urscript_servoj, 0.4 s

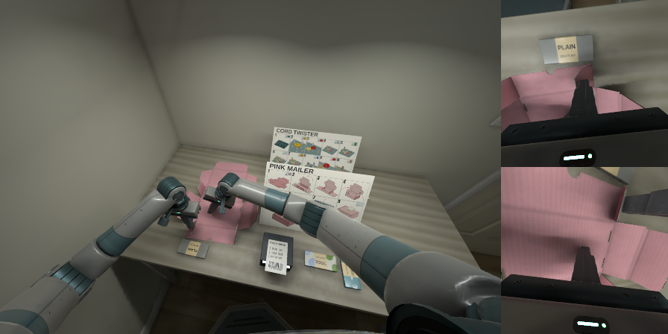R joints 43 4 -69 69 -129 61 -112, 594 147 15, 10 44 -89, 20 87 45, 0. L joints 27 32 -44 106 41 -102 33, 505 219 58, 0 0 -100, 23 97 0, 0. Torso joints 882. Base. Camera 128 -8 807, 68 -6 -73, -9 -100 0
servoj([0.7557, 0.0662, -1.2013, 1.2102, -2.2590, 1.0675, -1.9461]) # right
rq_move(255) # right
servoj([0.4641, 0.5583, -0.7668, 1.8467, 0.7242, -1.7724, 0.5767]) # left
rq_move(255) # left
set_torso([0.882])
set_base([0.000, 0.000, 0.0000])

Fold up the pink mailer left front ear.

servoj([0.7447, 0.0493, -1.2097, 1.1559, -2.2659, 1.0401, -1.9661]) # right
servoj([0.4351, 0.5115, -0.8057, 1.7641, 0.6642, -1.6948, 0.5645]) # left
set_torso([0.881])
set_base([0.000, 0.000, 0.0003])
